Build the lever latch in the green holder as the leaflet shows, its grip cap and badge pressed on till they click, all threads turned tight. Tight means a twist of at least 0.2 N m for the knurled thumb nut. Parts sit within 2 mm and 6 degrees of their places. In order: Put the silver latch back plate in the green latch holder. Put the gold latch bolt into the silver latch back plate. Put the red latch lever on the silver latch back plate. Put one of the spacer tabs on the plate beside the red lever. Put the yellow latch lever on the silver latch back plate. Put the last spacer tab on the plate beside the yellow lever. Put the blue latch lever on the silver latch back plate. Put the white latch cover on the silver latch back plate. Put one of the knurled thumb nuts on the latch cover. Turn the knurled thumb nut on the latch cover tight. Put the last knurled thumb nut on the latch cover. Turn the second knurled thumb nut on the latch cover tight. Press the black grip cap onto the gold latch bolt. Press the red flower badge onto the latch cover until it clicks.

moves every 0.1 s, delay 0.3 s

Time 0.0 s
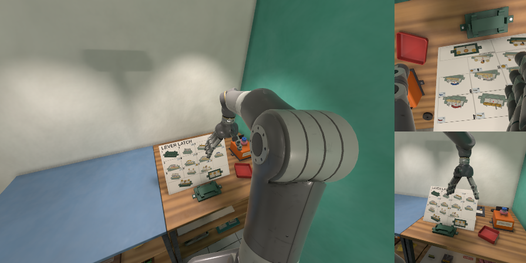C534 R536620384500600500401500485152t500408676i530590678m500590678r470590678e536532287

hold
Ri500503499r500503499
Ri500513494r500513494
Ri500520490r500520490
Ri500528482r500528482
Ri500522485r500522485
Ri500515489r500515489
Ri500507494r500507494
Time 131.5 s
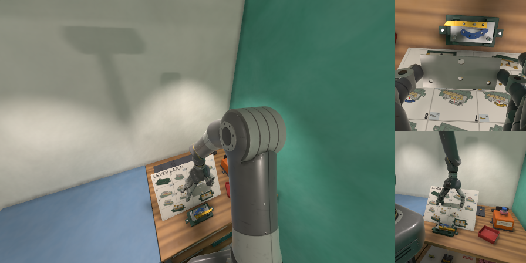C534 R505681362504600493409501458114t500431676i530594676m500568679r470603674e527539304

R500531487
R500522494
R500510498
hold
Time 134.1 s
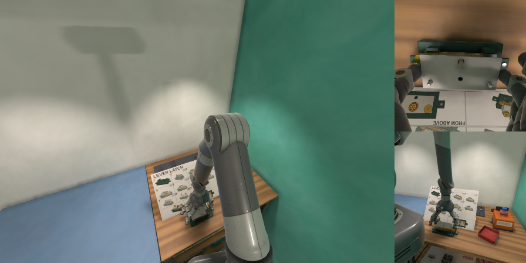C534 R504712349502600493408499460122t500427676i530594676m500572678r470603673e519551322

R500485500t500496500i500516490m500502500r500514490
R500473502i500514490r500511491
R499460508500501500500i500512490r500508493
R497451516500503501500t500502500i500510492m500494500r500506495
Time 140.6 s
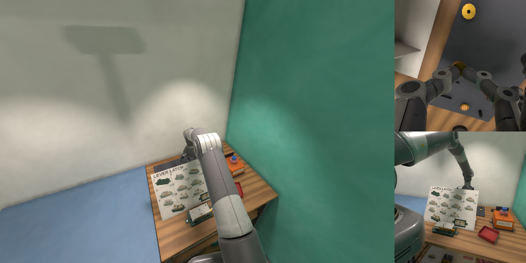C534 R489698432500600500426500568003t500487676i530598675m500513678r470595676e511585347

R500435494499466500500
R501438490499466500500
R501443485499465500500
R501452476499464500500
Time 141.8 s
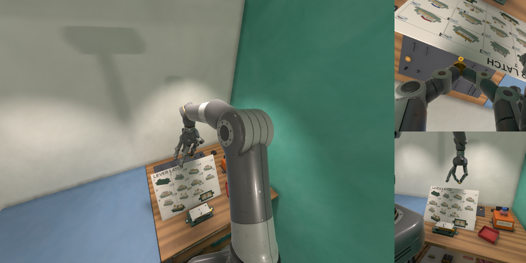C534 R490643397500600501433501426002t500487676i530598675m500513678r470594676e527544314

R502541454499465499500
R501548458498465500500
R501552461499466500500
R502554463499466500500
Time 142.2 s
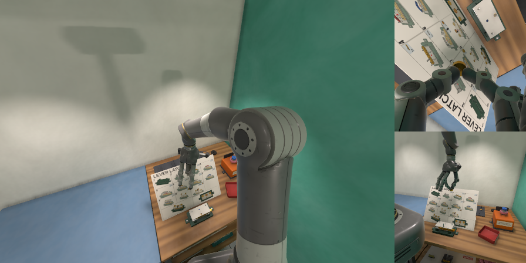C534 R491655373500600501482501402002t500487676i530598675m500513678r470594676e531536299

R502552464499467500500e509510523
R501548469500472501500e515514529
R501542476500479501500e514517531
R500534485500488501500e508517530
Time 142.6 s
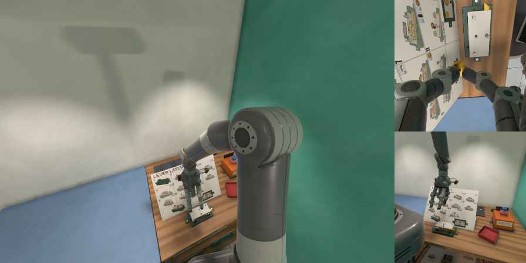C534 R492679356501600500535499406002t500487676i530598676m500513678r470594676e532537301

R500527494500495500500e503515525
R500515498e501509514
R500504499500500500500e500503503
hold
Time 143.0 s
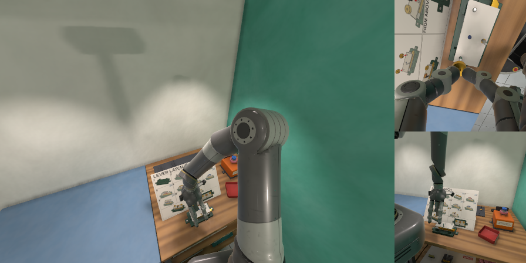C534 R492697347500600500560500420002t500487676i530598676m500513678r470594676e536544315

hold
hold
hold
R501507500
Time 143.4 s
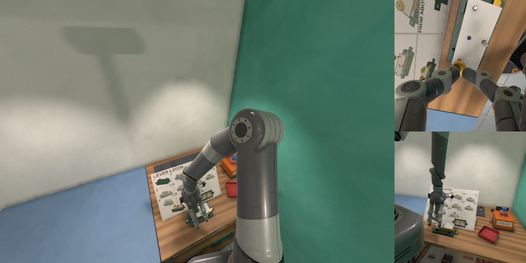C534 R492699347500600500560500420002t500487676i530598676m500513678r470594676e537546318

R501513501
R500513501
R500510500
hold
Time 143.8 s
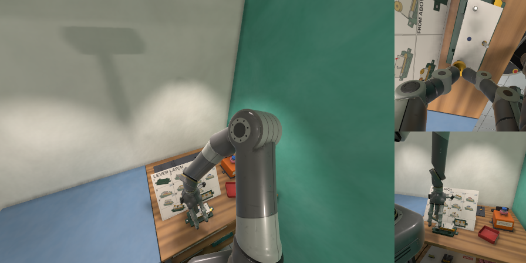C534 R492701347500600499560499420002t500487676i530598676m500513678r470594676e536547319

hold
R500506499500500500500
hold
hold
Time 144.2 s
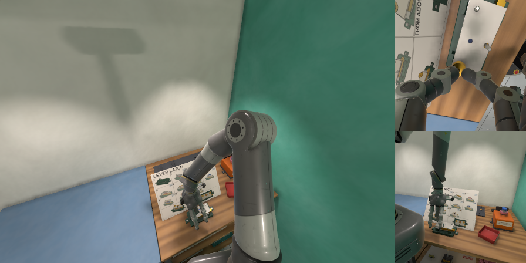C534 R492703347500600500560500420003t500486676i530598676m500512677r470594676e535549322

R500503500
R500501500
hold
R499501500
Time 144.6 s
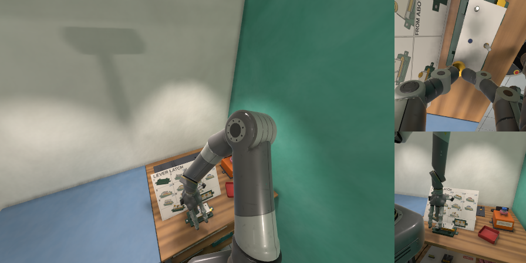C534 R492703347500600500560500420003t500486676i530598676m500512677r470594676e534548322

hold
R500501499
hold
R501501499
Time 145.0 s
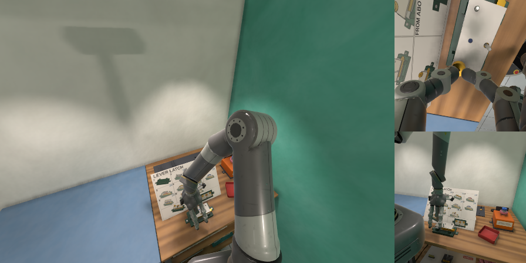C534 R492703347500600500560500420003t500486676i530598676m500512677r470594676e535548321

R502501499
R502501500
R501501501
hold
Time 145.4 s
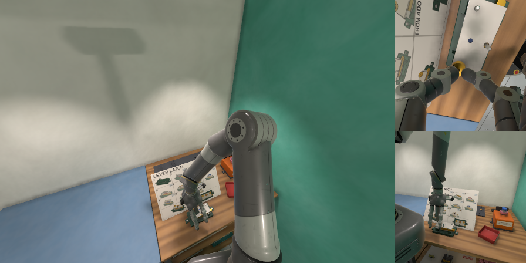C534 R492703347500600500560500420003t500486676i530598676m500512677r470594676e535548321

R499500501
hold
R499502500
R500504500
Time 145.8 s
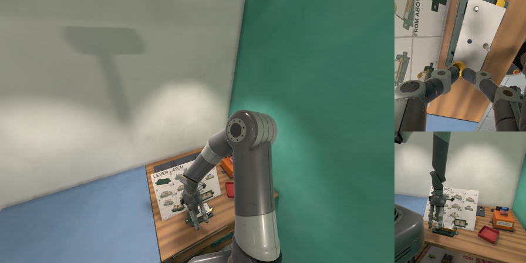C534 R492703347500600500560500420003t500486676i530598676m500512678r470594676e535549322

R500503500
hold
hold
Rt500511495i500502498m500481491r500503499
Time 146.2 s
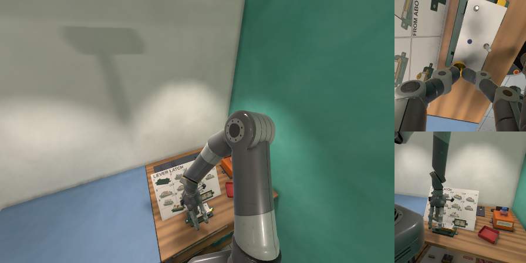C534 R492704346500600500560500420001t500488676i530598676m500512678r470594676e534549322

Rt500504497i500513492m500490495r500512494
Rt500496500i500521487m500501499r500522488
Rt500493500i500520486m500506500r500521487
R499501501t500492501i500515489m500507501r500516489
Rt500494501i500506495r500512491
Rt500498500i500508493m500502500
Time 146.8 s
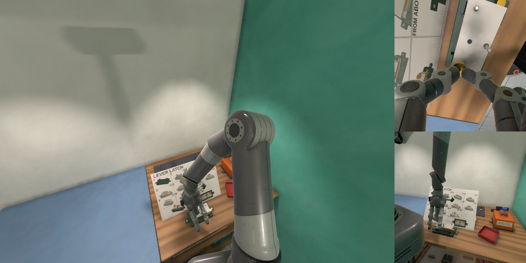C534 R492704346500600500560500420002t500487675i530609669m500512677r470605671e534549322

Ri500505496
R501499500500497500500t500492500m500507500
R500499500500491500500
R500500501500488500500
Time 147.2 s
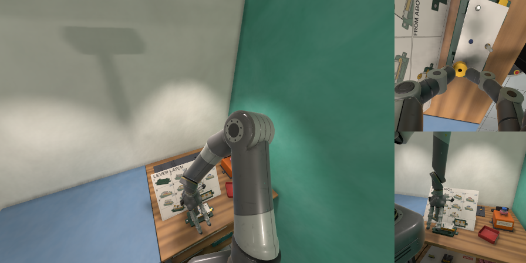C534 R492705347500600500560500420015t500480676i530622659m500518678r470624658e534549322

R500502501500487500500
R500505500500490500500
R500508500
R500507500500499500500
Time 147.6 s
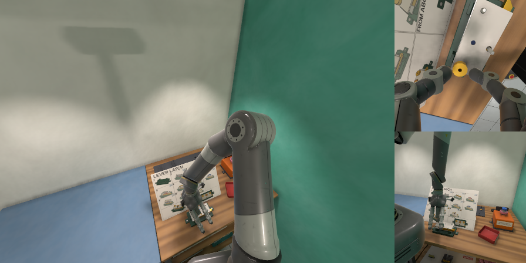C534 R492704347500600500569500427027t500474676i530625657m500524678r470625657e535550323

hold
R500501500
hold
hold
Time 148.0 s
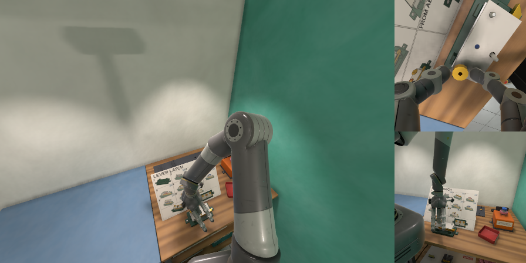C534 R492707347500600500575500434030t500472676i530625657m500525678r470625657e535552325

Rt500505500m500495500
hold
Rt500502499m500497499
Rt500504499i500497503m500493498r500498502
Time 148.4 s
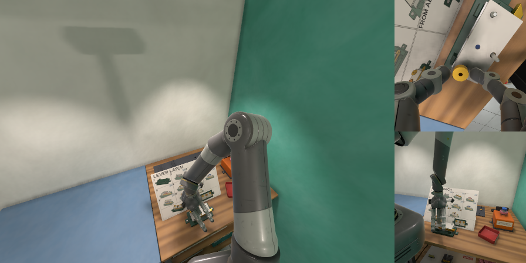C534 R492707347500600500575500434030t500472676i530625657m500525678r470625657e535552325

R500500500500502500500t500507498i500493506m500488496r500494505
R500500500500507500500t500509497i500493506m500486495r500491507
R500499500500520500500t500509497i500492506m500486495r500492507
R500499500500538500500i500492506r500492506
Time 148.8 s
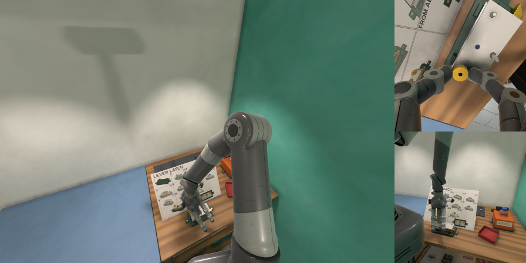C534 R492707347500600500575500434022t500476675i530624658m500521678r470624658e534552325

R499499500500550500500t500508498i500492506m500487496r500492506
R499499500500553500500t500507498i500492505m500488496r500492505
R500499500500553500500i500492505r500492505
R500500500500552500500t500506498i500492505m500489496r500493504
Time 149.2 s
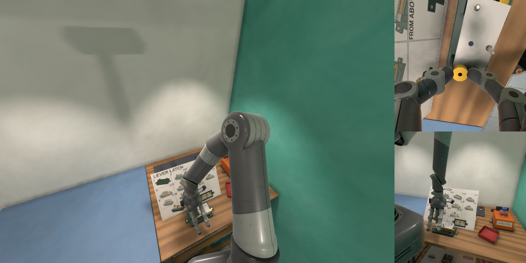C534 R492708347500600500549500413020t500477675i530615665m500520678r470615665e532551324

R500500500500553500500t500505498i500492505m500490497r500492504
R500499500500553499500i500493504m500491497
R500499500500552499500t500503499i500499500m500495498r500499501
R500500500500553500500t500501500i500504497m500499500r500505498
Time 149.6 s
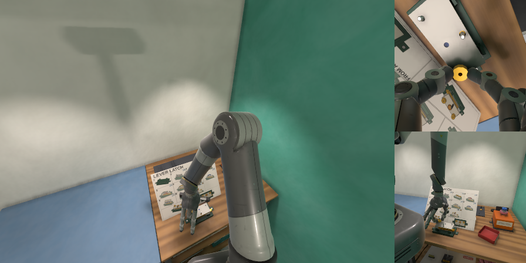C534 R492708347500600500470500405020t500478675i530606671m500520678r470606671e525549321

R500499500500538500500t500499500m500501500e486498493
R500499500500511500500t500497500i500504498m500503500
R500500500500484500500t500496500m500503500
R500500500500461500500
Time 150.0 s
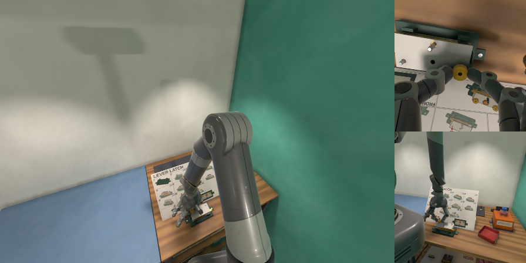C534 R492708347500600500409500458021t500477676i530601673m500521678r470603673e518548318

R500500500500449500500i500501499m500502500r500501499
R500500500500447500500i500510494r500509493
R501500500500447500500i500514490m500501500r500511492
R501500500500447500500i500514490m500501500r500514490
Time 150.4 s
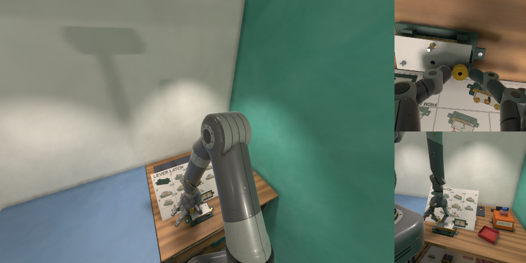C534 R492707347500600500418500443027t500473676i530606671m500524678r470606671e518548318

R500501500500448500500i500508493r500511491
R499500500500448500500i500508493r500508494
R500500500500448500500t500501500m500498500
R501500500500448500500t500504499i500504497m500494498r500503497
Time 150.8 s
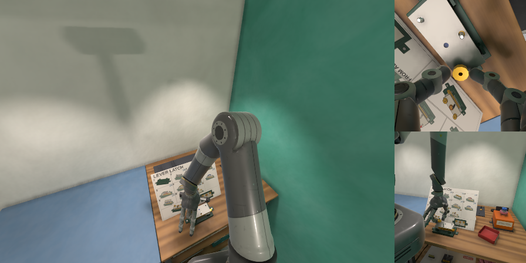C534 R492707347500600500487500401029t500473676i530616664m500525678r470616664e526549321

R500500500500462500500t500503500i500504496m500497500r500504496
R500500500500489500500m500497499r500503497
R499500500500517501500t500504499i500499501m500492498r500501499e493497497
R499500499500539501500t500507498i500492506m500488496r500497503
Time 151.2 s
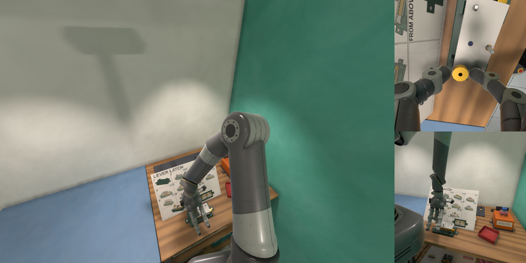C534 R492707347500600500564500423027t500473676i530621660m500524678r470621660e534551325

R500500500500550500500t500507497i500493506m500487495r500493505
R500500501500553500500t500507497i500492506r500492506
R500499501500553500500t500508497i500492506m500488496r500492505
R500499500500553500500i500492506m500487496r500492505
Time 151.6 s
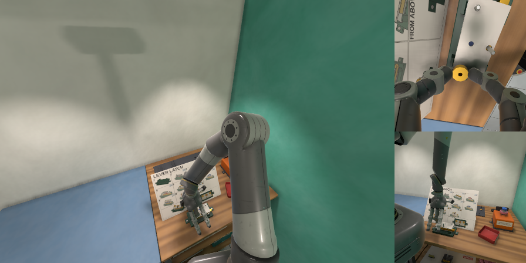C534 R492708347500600500549500413021t500476675i530622660m500521677r470619662e532551324

R500499500500553500500i500492505r500492505
R500499500500553500500i500492505r500492505
R500500500500553500500t500504499i500498501m500494498r500498501
R500499500500552500500t500501500i500505497m500500499r500504497
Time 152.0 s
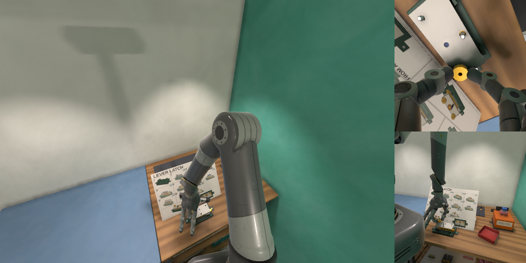C534 R492708347500600500460500409019t500477675i530610668m500520677r470608670e523548320

R500499500500537500500t500499500m500502500
R500500500500511500500t500498500m500502500
R500500500500484500500r500502499
R500500500500462500500e508501504
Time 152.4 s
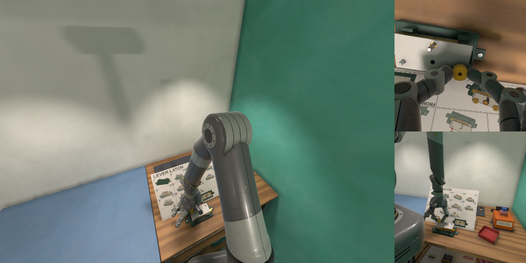C534 R492708347500600500409500458021t500477675i530607670m500521677r470604672e518548318

R501500500500450500500
R500500499500446499500
R500500500500447499500
R500500500500448500500i500502498m500501500r500503498
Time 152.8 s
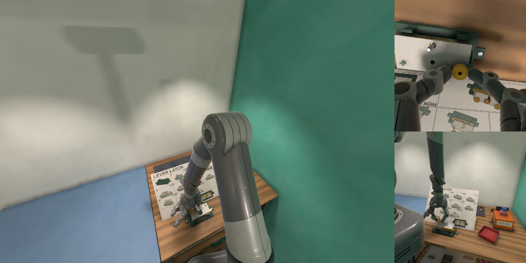C534 R492708347500600500417500444024t500475675i530611668m500522677r470609669e519548318

R500500500500448500500t500499500i500508494m500502500r500509494
R501500500500447500500r500509493
R500500500500447500500i500511491m500500501r500512490
R500500500499448500500t500503500i500505496m500494499r500506495
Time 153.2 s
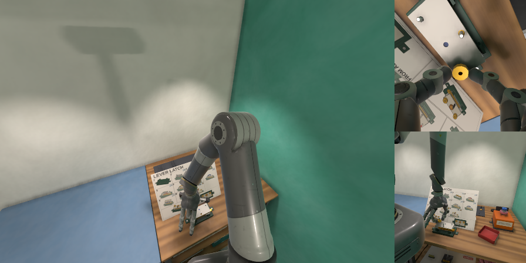C534 R492708347500600500486500401025t500475675i530612667m500523677r470609669e526549321

R500500500500463500500t500502501i500505495m500498501r500507495
R500500500500489500500t500501500i500502498m500498499
R499500500500516500500t500503499i500498502m500494498r500498502
R500500500500538500500t500507497i500493506m500488495r500493506
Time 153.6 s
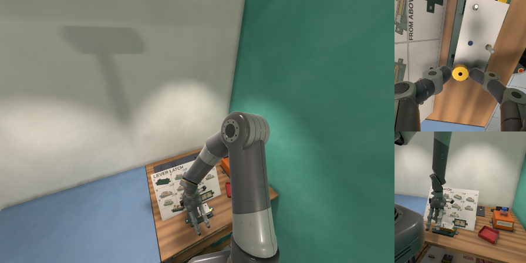C534 R492708347500600500563500423026t500474675i530622659m500523678r470621659e534552325

R500500500500550500500t500508497m500487495r500491508
R500500500500553500500t500508498i500492506m500487496r500491507e481494491
R500500500500553500500i500492506r500492506
R499499500500553500500i500492506r500494504
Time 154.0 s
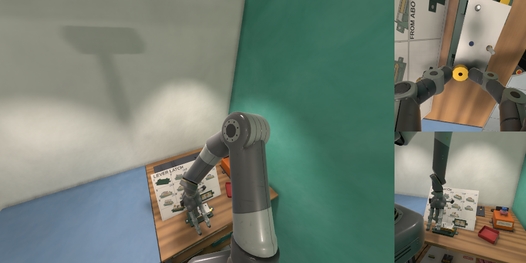C534 R492708347500600500550500413021t500477675i530622660m500521677r470622660e532551325

R500499500500553500500i500492505r500497502
R500500500500553500500t500508497i500492505m500488496
R500500500500553500500t500504499i500498501m500494498
R500500500500553500500t500499500i500505497m500499500
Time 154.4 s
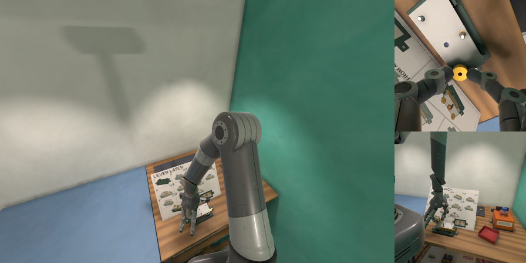C534 R492708347500600500469500405019t500477675i530612667m500520677r470608670e525549321

R500500500500538500500t500498500m500501500
R500500500500510500500t500497500m500502500
R500500500500483500500
R500500500500462500500
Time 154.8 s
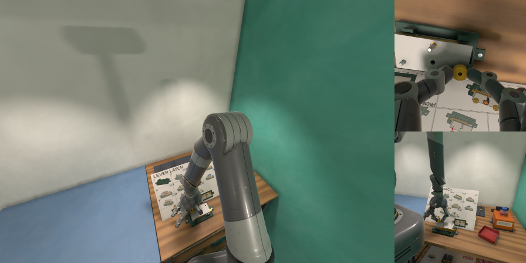C534 R492708347500600500409500459020t500477675i530607670m500521677r470605672e518548318

R500500500500450500500m500501500
R501500500500446500500
R501500500500446500500
R500500500500448500500t500499500i500506496m500501500r500508494e513503506
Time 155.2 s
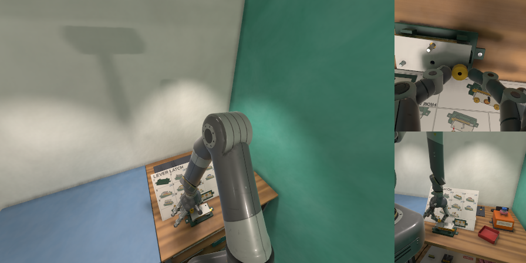C534 R492708347500600500417500444025t500474675i530611668m500522677r470605672e519548318

R500500500500448500500i500509493m500502500r500510493
R499500500500447500500i500509493
R500500500500447500500i500508493m500500501r500517487
R500500500500447500500t500503499i500503497m500495499r500512490
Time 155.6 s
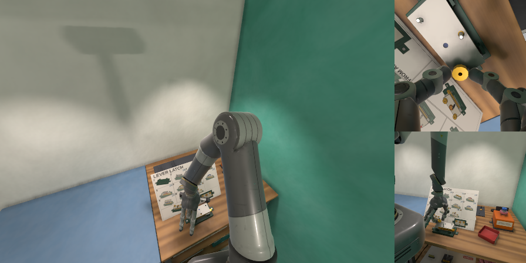C534 R492708347500600500486500401026t500474675i530613667m500523677r470606672e526549322

R500500500500460500500t500502501i500503497m500498501r500510492
R500500500500482500500t500504500m500496500
Rt500499500m500500501
Rt500502499i500503497m500494498r500500499
